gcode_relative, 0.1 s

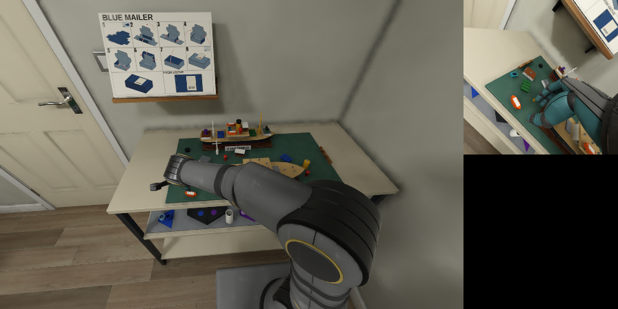R 407 270 148, -1 1 -100, 100 6 -1, 26, tips 13 20 105, 18 58 105, 3 59 105. Base. Head -5 44. Camera 21 153 645, 72 -6 -69, -8 -100 0

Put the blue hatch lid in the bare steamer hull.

G91 G1 X4.5 Y-8.8 Z4.3 A0.0 B0.0 C0.5 S30.4
M100 (thumb) 0.5 -3.5 -0.2
M100 (index) 0.0 3.9 0.0
M100 (middle) 0.0 3.4 0.0
